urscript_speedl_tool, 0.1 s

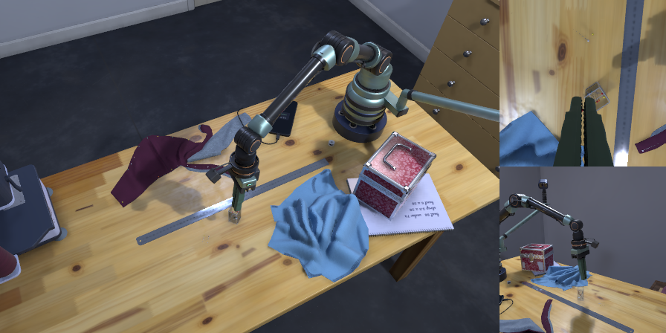R -10 904 571, -10 99 -10, -42 5 90, 3. Camera 1771, 2 79 61, 100 -3 0

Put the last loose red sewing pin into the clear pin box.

speedl(in_tool([-0.029, 0.048, -0.005, -0.14, -0.29, 0.11]), a=5)
rq_move(241)
